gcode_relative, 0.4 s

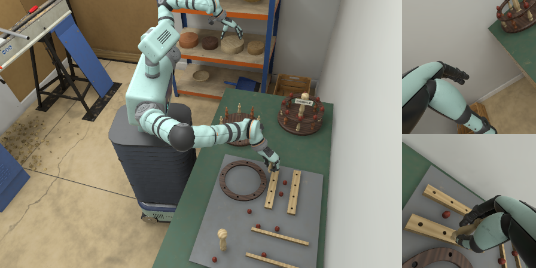R 585 -346 987, 1 -1 -100, 82 -57 1, 11, tips 12 28 104, 20 51 105, 5 51 105. L 401 369 1147, 0 0 -100, -100 0 0, 81, tips 13 10 103, 18 -89 104, 3 -90 105. Base. Camera 452 -1070 2014, -12 65 -75, 99 10 -8

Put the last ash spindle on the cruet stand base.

T1 G91 G1 X-50.5 Y82.0 Z-2.8 A0.2 B-0.1 C2.0 S0.0
T2 G91 G1 X0.1 Y0.4 Z-0.2
